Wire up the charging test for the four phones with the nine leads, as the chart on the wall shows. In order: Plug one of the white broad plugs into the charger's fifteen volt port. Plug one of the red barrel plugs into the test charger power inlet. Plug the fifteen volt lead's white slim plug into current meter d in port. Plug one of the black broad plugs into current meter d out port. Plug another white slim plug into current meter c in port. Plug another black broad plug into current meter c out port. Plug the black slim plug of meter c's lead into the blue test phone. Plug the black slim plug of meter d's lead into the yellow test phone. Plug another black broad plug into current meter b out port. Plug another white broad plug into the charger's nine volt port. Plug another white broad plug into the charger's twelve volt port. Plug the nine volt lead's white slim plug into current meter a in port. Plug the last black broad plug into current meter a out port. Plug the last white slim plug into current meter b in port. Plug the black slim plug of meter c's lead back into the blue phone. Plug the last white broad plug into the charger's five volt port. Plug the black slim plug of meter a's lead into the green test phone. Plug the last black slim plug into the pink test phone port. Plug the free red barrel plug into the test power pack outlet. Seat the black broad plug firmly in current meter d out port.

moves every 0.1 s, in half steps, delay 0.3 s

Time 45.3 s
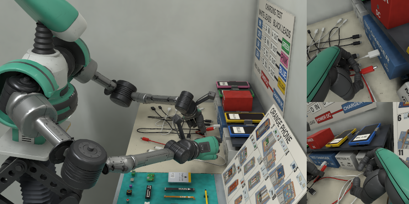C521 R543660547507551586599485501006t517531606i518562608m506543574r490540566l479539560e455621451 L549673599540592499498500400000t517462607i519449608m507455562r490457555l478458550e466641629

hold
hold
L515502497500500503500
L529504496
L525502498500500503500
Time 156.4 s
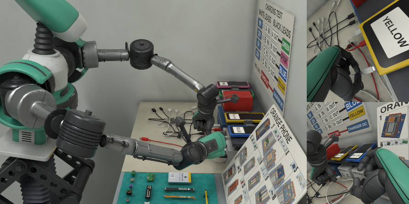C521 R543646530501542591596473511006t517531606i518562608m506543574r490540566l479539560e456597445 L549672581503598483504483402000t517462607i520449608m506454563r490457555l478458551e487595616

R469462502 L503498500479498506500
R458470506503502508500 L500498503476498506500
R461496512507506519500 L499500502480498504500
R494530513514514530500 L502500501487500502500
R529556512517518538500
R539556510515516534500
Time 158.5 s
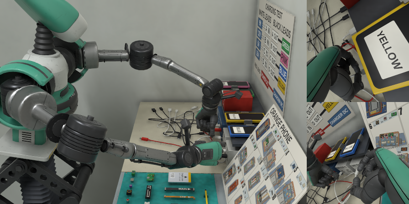C521 R543652533504528596600503495006t517531606i518562608m506543574r490540566l479539560e456601445 L552672580500594467508467406000t517462607i520449608m506454563r490457555l478458551e486597619

L508500497500494500500t503486492i503513491
L508500497500496500500t503484490i503515489
Lt504482489i504516488
Lt504481487i504518486
Lt505479485i505519484
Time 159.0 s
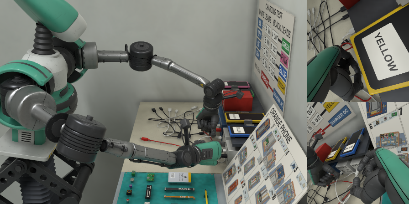C521 R543651533504528596600503495006t517531606i518562608m506543574r490540566l479539560e456601445 L553672580500594466510467406000t516462607i519449608m506454563r490457555l478458551e486598616

hold
L506498500500494500500
L504496498500488500500
L507498498
L511500499500496500500
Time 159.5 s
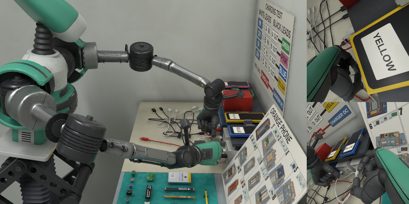C521 R543652533504528596600503495006t517531606i518562608m506543574r490540566l479539560e456601445 L553672580500594466511467406000t516462607i519449608m506454563r490457555l478458551e487598616

L516500500501496498500
L517500502501494498500
L519500503
L517500502498498499500
hold
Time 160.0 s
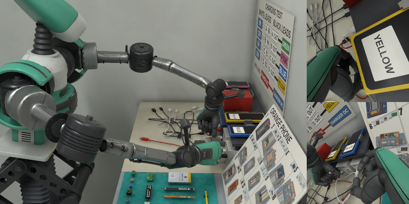C521 R543651533504528596600503495006t517531606i518562608m506543574r490540566l479539560e456601445 L554671579502594467517467407000t516462607i519449608m506454563r490457555l478458551e487598614

hold
L503498503
L496500502
L496500502
L496498502
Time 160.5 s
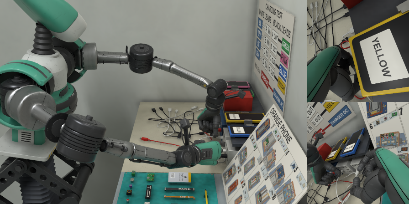C521 R543651533504528596600503495006t517531606i518562608m506543574r490540566l479539560e456601445 L555672579503594467518467408000t516462607i519449608m506454563r490457555l478458551e487599613

Lt504480487i504518486
Lt504483489i504516488m500501501r500501501
Lt503484490i503515489l500500501
Lt503489493i502509493m500501503r500501502l500500502
Lt502498497i500498497m500502504r500502506l501501503
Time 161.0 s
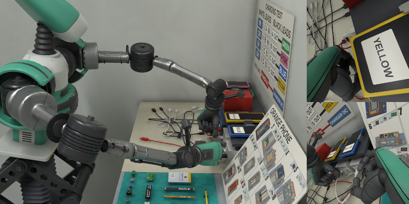C521 R543652533504528596600503495006t517531606i518562608m506543574r490540566l479539560e456601445 L555672579504594466518466408000t516462607i519449608m506454563r490457555l478458551e487598615

Lt501506501i498489500m500501506r500503506l501502504
Lt501507500i498488500r500502507
Li498490501m500500504l500501502
Li499497500r500499503l500500502
Lt500501500m500500502r500500502l500500502
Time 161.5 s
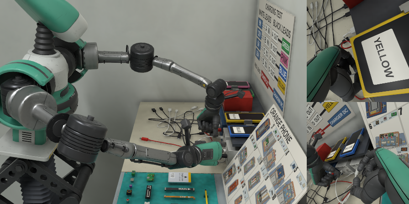C521 R543652533504528596600503495006t517531606i518562608m506543574r490540566l479539560e456601445 L554672579503594466518466408000t517463606i519446606m506457567r490459561l479460554e487598615

Li500501500m500500502r500500501
Lt500499500m500500502l500500502
L496494502m500500502
L477474502m500499502
L456454505500504500500l501500501
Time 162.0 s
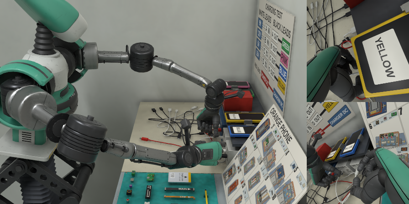C521 R543652533504528596600503495006t517531606i518562608m506543574r490540566l479539560e456601445 L554672579504594466518466408007t517469607i518437608m506457572r490460566l478460557e487598615

L446458517504522495500e486458572
L450476528508544491500e480458572
L464490533509560489500e474468570
L479496534508566488500
L487500536505568485500
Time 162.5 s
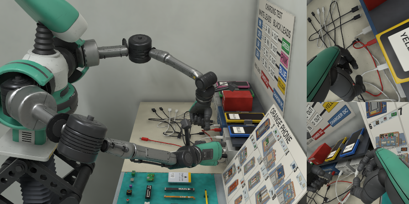C521 R543652533504528596600503495006t517531606i518562608m506543574r490540566l479539560e456601445 L545664582503595468507468406006t517468607i518437608m507456574r490460566l479461559e485592625

L489498538503568484500
L487498536502568483500
L487498536499568483500
L487500536496568483500
L489500538493568484500
